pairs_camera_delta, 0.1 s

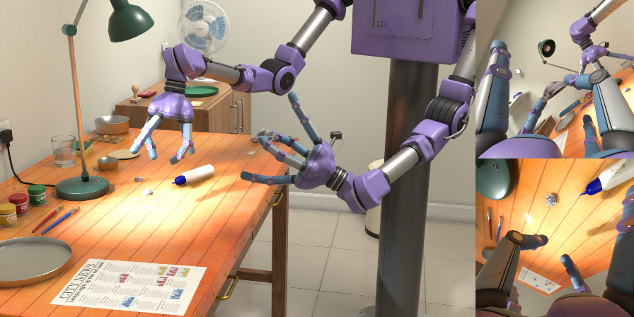R -207 -6 1850, -17 98 9, 88 19 -43, 45, tips 0 -32 179, 146 0 157, 0 32 179, -146 0 158. L 76 -50 1642, -86 -51 6, 21 -25 94, 57, tips 0 39 178, 122 0 175, 0 -38 178, -116 0 177. Camera 681, -1 -95 -30

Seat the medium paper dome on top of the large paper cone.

R: position x=-28 y=+18 z=+35 rotation rx=+4.9 ry=-1.2 rz=-4.7 grip=+1 thumb thumb_x=+0 thumb_y=+0 thumb_z=+0 index index_x=+0 index_y=+0 index_z=+0 middle middle_x=+0 middle_y=+0 middle_z=+0 ring ring_x=-1 ring_y=+0 ring_z=+0 | L: position x=+0 y=+0 z=+0 rotation rx=+0.0 ry=+0.0 rz=+0.1 grip=-15 thumb thumb_x=+0 thumb_y=-4 thumb_z=-2 index index_x=+6 index_y=+0 index_z=-5 middle middle_x=+0 middle_y=+8 middle_z=-3 ring ring_x=+0 ring_y=+0 ring_z=+0
